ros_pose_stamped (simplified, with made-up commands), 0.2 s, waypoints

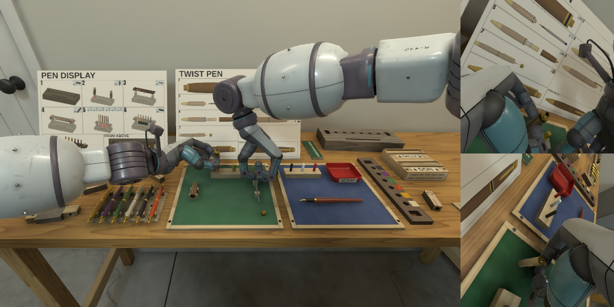R 771 -68 8, -26 24 -94, -10 -97 -22, 0, tips 24 47 133, 28 68 135, 8 54 90. L 806 34 56, 8 -91 -40, -99 -13 10, 2, tips 24 -41 133, 27 -72 135, 9 -55 82. Base. Head 0 32. Camera 268 0 420, 84 0 -53, 0 -100 0
right_pose: {position: {x: 0.7708, y: -0.0680, z: 0.0080}, orientation: {x: -0.983, y: 0.033, z: 0.137, w: 0.117}}
right_gripper: {position: 0.0000}
right_thumb: {thumb_x: 0.0245, thumb_y: 0.0466, thumb_z: 0.1330}
right_index: {index_x: 0.0277, index_y: 0.0677, index_z: 0.1352}
right_middle: {middle_x: 0.0085, middle_y: 0.0544, middle_z: 0.0900}
left_pose: {position: {x: 0.8062, y: 0.0340, z: 0.0555}, orientation: {x: 0.647, y: -0.532, z: 0.380, w: 0.392}}
left_gripper: {position: 0.0025}
left_thumb: {thumb_x: 0.0241, thumb_y: -0.0406, thumb_z: 0.1330}
left_index: {index_x: 0.0270, index_y: -0.0718, index_z: 0.1355}
left_middle: {middle_x: 0.0085, middle_y: -0.0550, middle_z: 0.0818}
base: {forward: 0.0000, left: 0.0000, turn_left: 0.000}
head: {pan: 0.003, tilt: 0.564}

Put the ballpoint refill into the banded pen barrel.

right_pose: {position: {x: 0.7708, y: -0.0680, z: 0.0105}, orientation: {x: -0.983, y: 0.033, z: 0.137, w: 0.117}}
right_thumb: {thumb_x: 0.0249, thumb_y: 0.0513, thumb_z: 0.1306}
right_index: {index_x: 0.0284, index_y: 0.0638, index_z: 0.1332}
right_middle: {middle_x: 0.0084, middle_y: 0.0544, middle_z: 0.0862}
left_pose: {position: {x: 0.8060, y: 0.0340, z: 0.0553}, orientation: {x: 0.647, y: -0.532, z: 0.380, w: 0.392}}
left_gripper: {position: 0.0000}
left_thumb: {thumb_x: 0.0248, thumb_y: -0.0437, thumb_z: 0.1319}
left_index: {index_x: 0.0280, index_y: -0.0683, index_z: 0.1334}
left_middle: {middle_x: 0.0085, middle_y: -0.0551, middle_z: 0.0814}
base: {forward: 0.0000, left: 0.0001, turn_left: 0.000}
head: {pan: 0.003, tilt: 0.565}
